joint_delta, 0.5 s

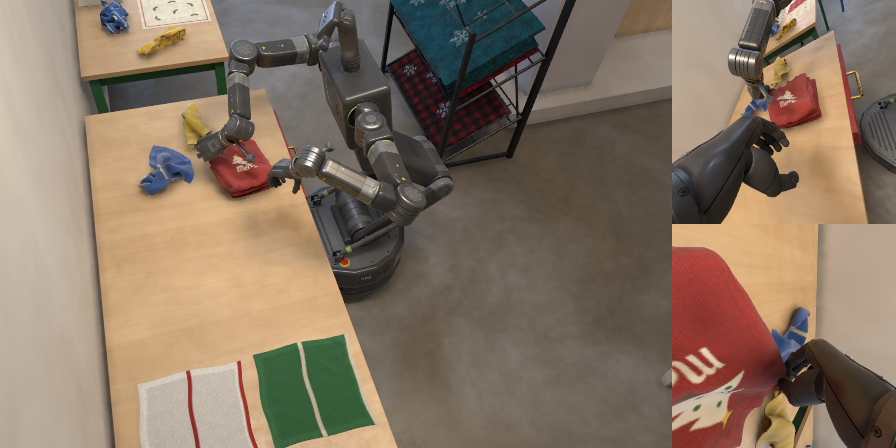R joints 108 -3 -101 78 60 -98 46, 557 14 861, 1 -66 -75, 94 26 -22, 0, tips 13 48 121, 20 59 126, 4 56 125, -13 51 122, -27 52 110. L joints 96 91 -62 122 119 -76 -26, 360 315 963, 0 0 -100, -50 87 0, 40, tips 15 -20 124, 21 -74 125, 4 -74 125, -12 -74 121, -28 -76 110. Torso joints 175. Base. Camera 690 1542 2383, -24 -57 -78, -95 31 6

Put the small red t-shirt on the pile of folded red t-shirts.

R462498534475481478458500t506526485i500477490m501490495r500500500l500500500 L501500501500501499500499t500499500i500501500m500500500r500500500l500500500 B500500500
